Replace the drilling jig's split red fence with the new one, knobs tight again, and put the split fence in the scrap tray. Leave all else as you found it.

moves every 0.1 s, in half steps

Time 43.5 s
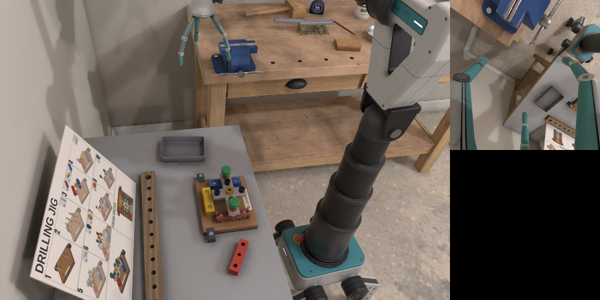C546 R487673539500600500525500403175t500404700i583548700m417548700e564576584

R501498497
hold
R504498499500502500500
R506498498500504500500
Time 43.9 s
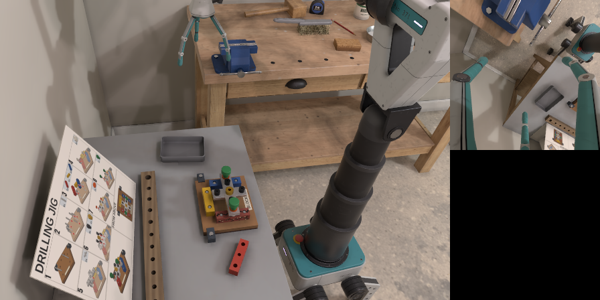C546 R487673539500600500525500403175t500404700i583548700m417548700e564576584

R508498500500506500500
R508500500500510500500e508510504
R510502499500512500500
R511504496498516501500
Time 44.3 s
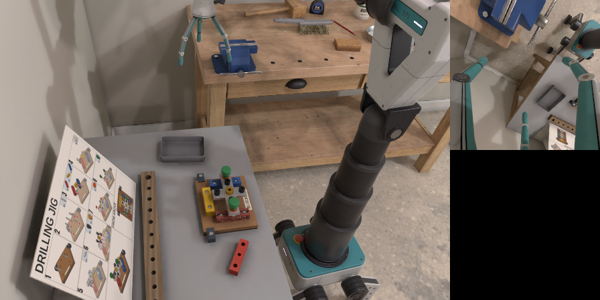C546 R488673540500600500519500402175t500404700i583548700m417548700e565577585

R513504496497518499500e510516505
R515506493497520499500e510520505
R516508491497522499500e508522504
R515508487497522499500e508522504
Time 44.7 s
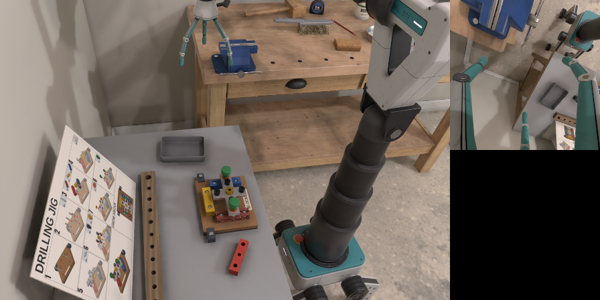C546 R490675539501600498506498400175t500404700i583548700m417548700e567580586

R516508483497524499500e505526503
R516510478497526497500e506530505
R515510474497526497500e503526503
R514510471497526497500e498524501
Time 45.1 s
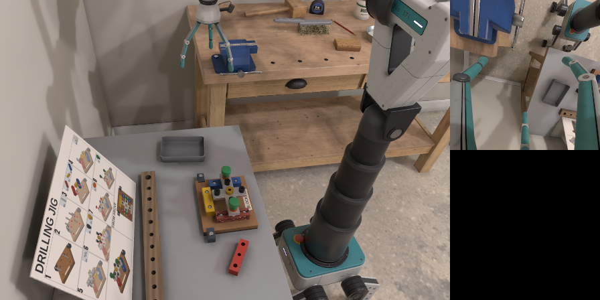C546 R493677535502600496490496401175t500404700i583548700m417548700e568585586

R513512467497526497500
R513510460497526497500
R510508457497526497500
R509506455497524499500e488526495
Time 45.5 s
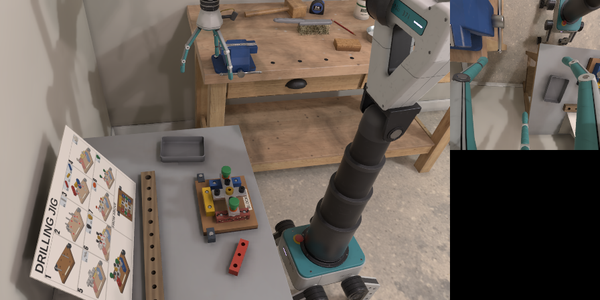C546 R494679528503600493474494404175t500404700i583548700m417548700e566591586

R509506453499524498500e484516495
R506502452499524498500e479506492
R506500450499522498500e476508491
R504498453501520497500e476508491
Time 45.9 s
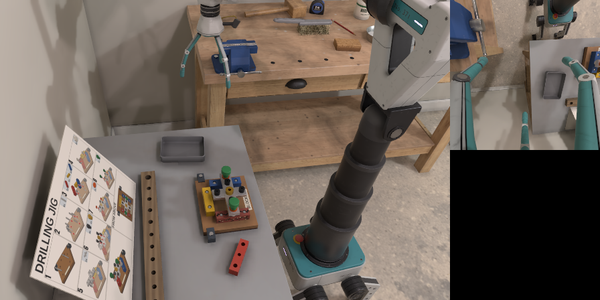C546 R495680520503600493460494408175t500404700i583548700m417548700e563594584

R505496455502520499500e476502491
R503494457502518499500e476502489
R502492458502518499500e473500487
R503492461504516501500e476500489
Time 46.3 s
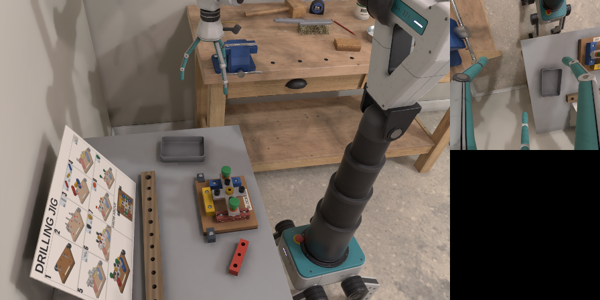C546 R495680513503600494450496414175t500404700i583548700m417548700e558595582

R502490466504516501500e478496490
R501490470504514501500e481494491
R501488475504512501500e483492493
R501488477505512503500e486490494
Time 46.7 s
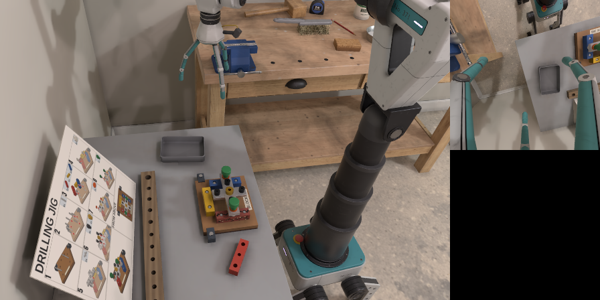C546 R495678508502600496443498418175t500404700i583548700m417548700e553595580

R500488481505510503500e485490492
R502490485505510503500e487490493
R500490487e492494496
R501492491503506501500e495494497
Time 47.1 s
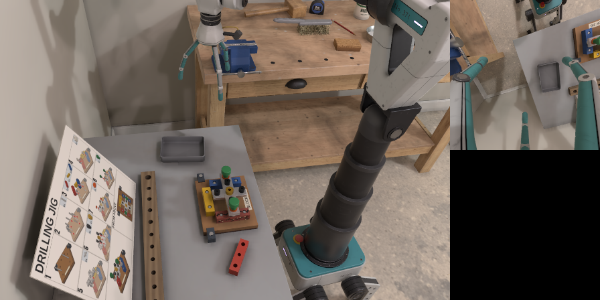C546 R494677505501600499438500421175t500404700i583548700m417548700e550593578

R502492493503504501500e497494499
R503494495503504501500e497494499
hold
hold
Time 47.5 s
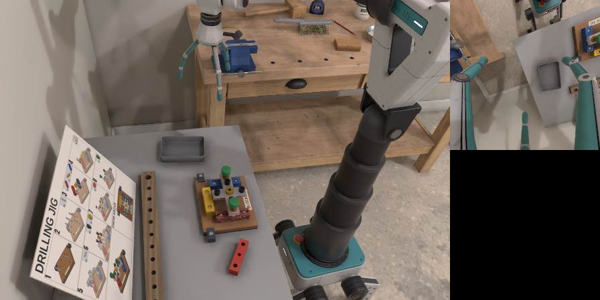C546 R494676505500600500437500423175t500404700i583548700m417548700e549592577

hold
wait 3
R505496496
hold
hold
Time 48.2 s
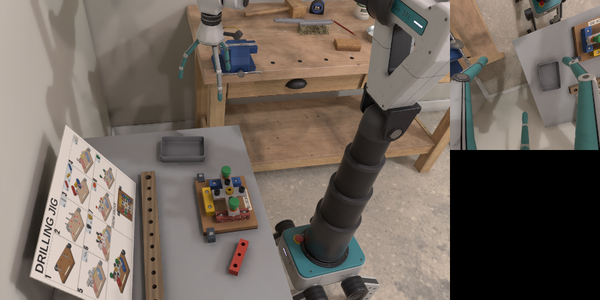C546 R495676505500600500437500423175t500404700i583548700m417548700e549592577

hold
R506496486500508500500t500503500i498499500m502499500
R510498470500518500500t500508500i493496500m507496500
R515502441500534500500t500512500i490494500m510494500
R522506414500548500500t500511500i490495500m510495500
